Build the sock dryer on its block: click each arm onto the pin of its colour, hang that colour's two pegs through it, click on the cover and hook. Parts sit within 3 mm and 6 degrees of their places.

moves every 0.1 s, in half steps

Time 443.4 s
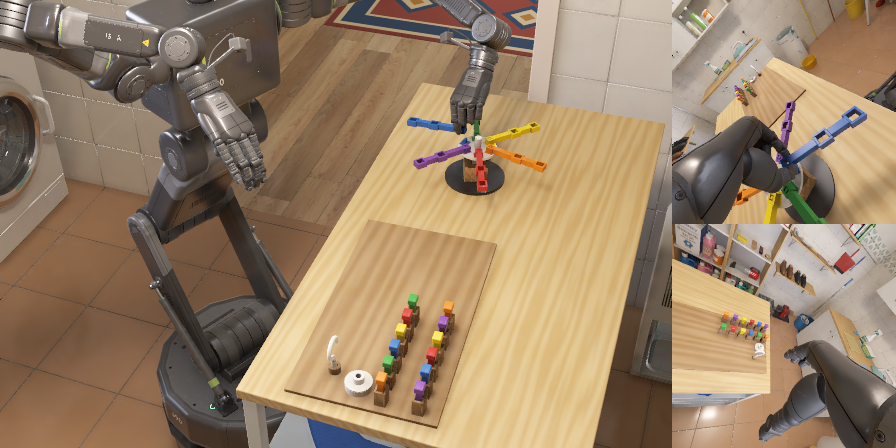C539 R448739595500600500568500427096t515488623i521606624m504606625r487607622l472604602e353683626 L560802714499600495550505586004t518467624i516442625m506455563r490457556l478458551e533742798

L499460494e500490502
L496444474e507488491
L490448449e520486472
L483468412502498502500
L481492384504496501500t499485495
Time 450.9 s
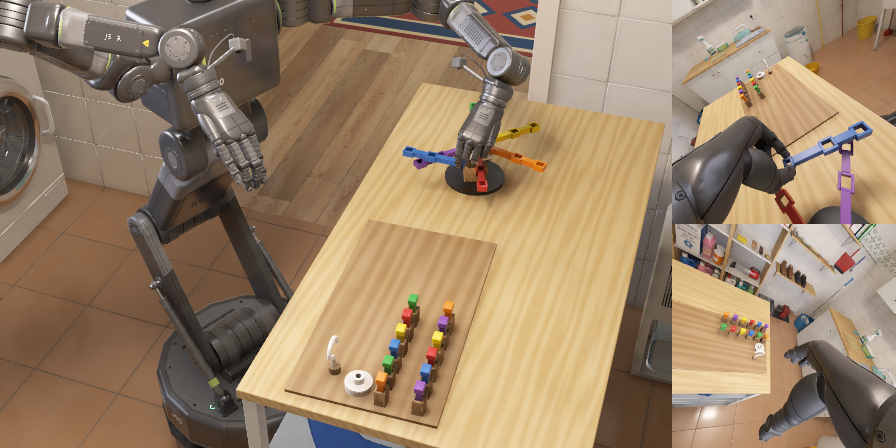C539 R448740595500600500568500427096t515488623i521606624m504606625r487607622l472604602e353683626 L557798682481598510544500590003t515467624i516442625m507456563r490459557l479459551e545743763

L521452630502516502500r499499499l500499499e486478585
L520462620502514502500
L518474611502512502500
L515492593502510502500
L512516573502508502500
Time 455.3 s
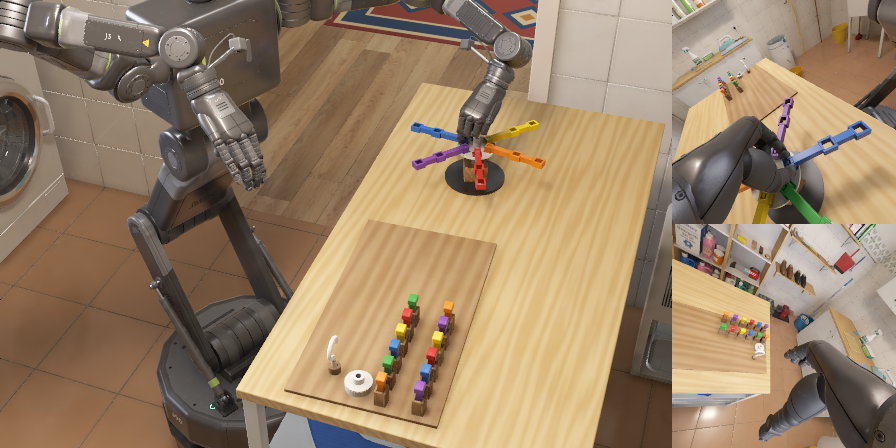C539 R448740595500600500568500427096t515488623i521606624m504606625r487607622l472604602e353683626 L562807713481598510553502585004t516467624i516442626m507455563r490457556l478458551e539744785

L498506500
L498506500
L498508500
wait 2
L500516502
L500524502
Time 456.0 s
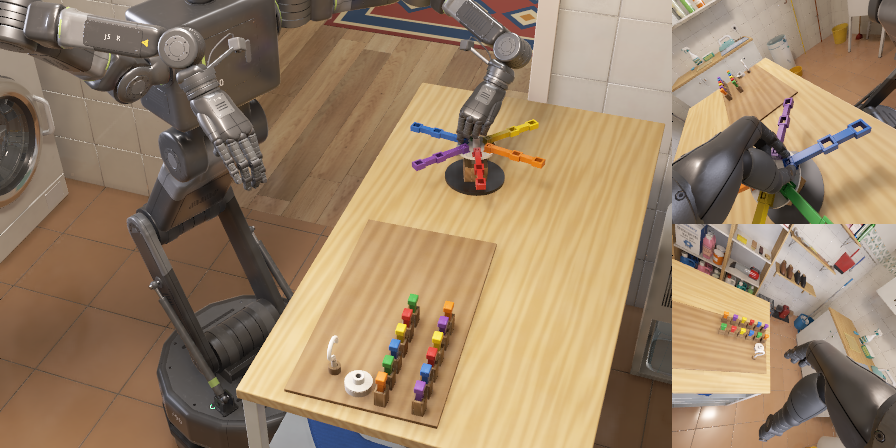C539 R448739595500600500568500427096t515488623i521606624m504606625r487607622l472604602e353683626 L561807713481598510553502585003t516467624i516442626m507455563r490457556l478458551e540744784

L500526502
L500528502t500481494i503519492
hold
L500524502
L499518504
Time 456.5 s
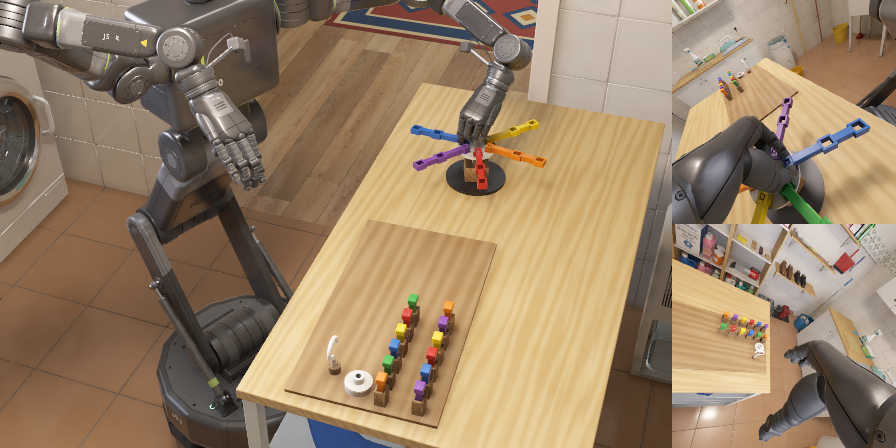C539 R447739595500600500568500427096t515488623i521606624m504606625r487607622l472604602e353683626 L562808712481598509553503585004t516468624i516443625m507455563r490457556l478458551e540744784

L497512507
L497504507
L497498507
hold
L495500505
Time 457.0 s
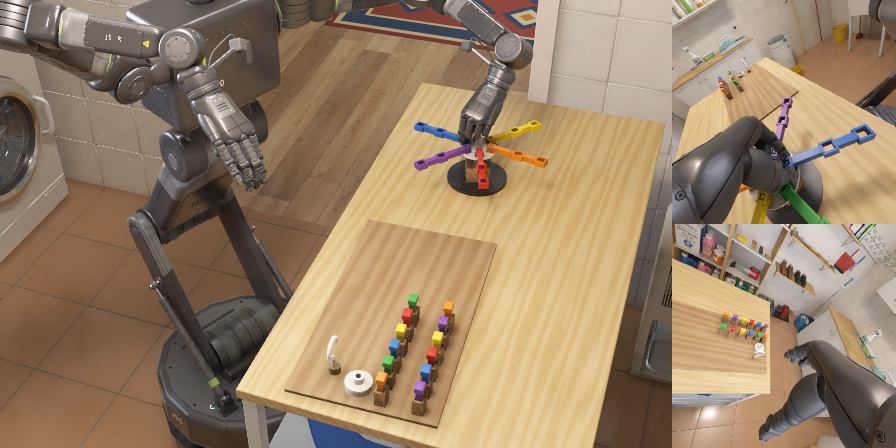C539 R448740595500600500568500427096t515488623i521606624m504606625r487607622l472604602e353683626 L562808712481598510553502585004t514468624i516443625m507455563r490457556l478458551e540744784

Lt504481493
hold
hold
hold
hold
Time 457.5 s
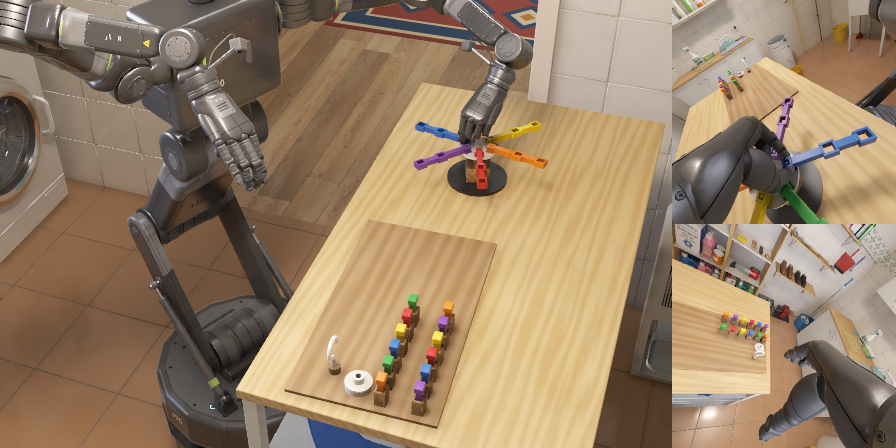C539 R448740595500600500568500427096t515488623i521606624m504606625r487607622l472604602e353683626 L562808713481598509553502585004t514468624i516443625m507455563r490457556l478458551e540744784

L498498500502494500500
L502496498502490500500
L502494498
L500492500500496500500
hold
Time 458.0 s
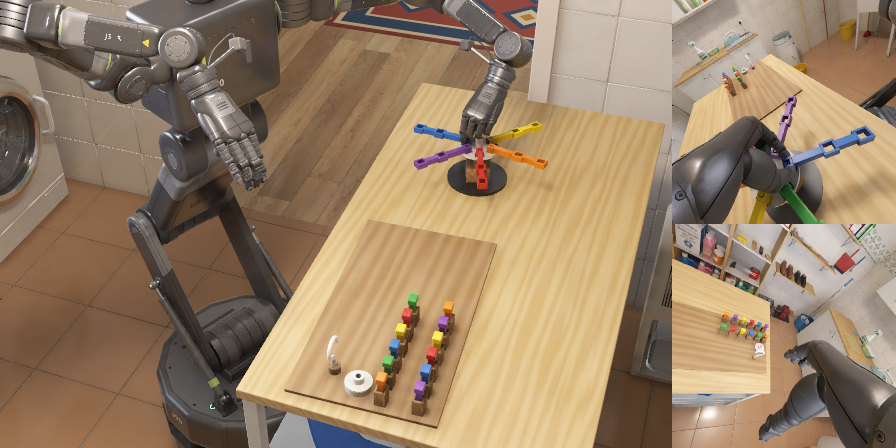C539 R448739595500600500568500427096t515488623i521606624m504606625r487607622l472604602e353683626 L563807713481598509549501587004t515468624i516443625m507455563r490457556l478458551e539744785

hold
L498500498
L498504498t504480493
L498506500
L498506500
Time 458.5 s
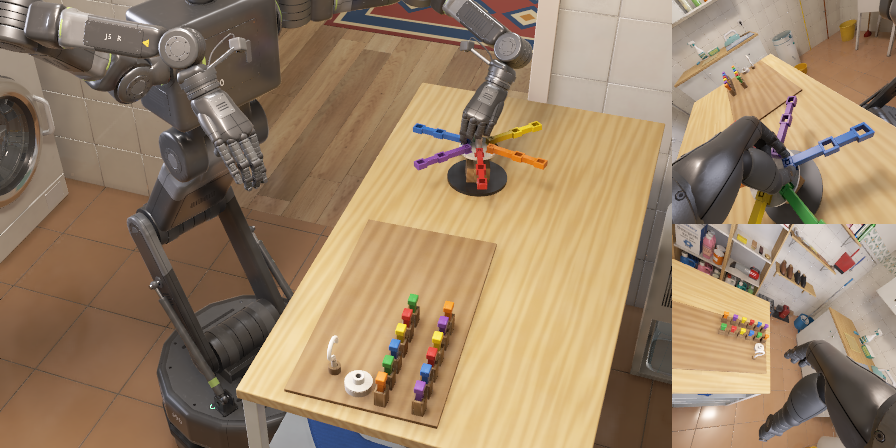C539 R448739595500600500568500427096t515488623i521606624m504606625r487607622l472604602e353683626 L563808712481598509549501587004t516468624i516443625m507455563r490457556l478458551e539744785

L498506500
L498506500
L498506500
hold
hold
L498502500500506500500
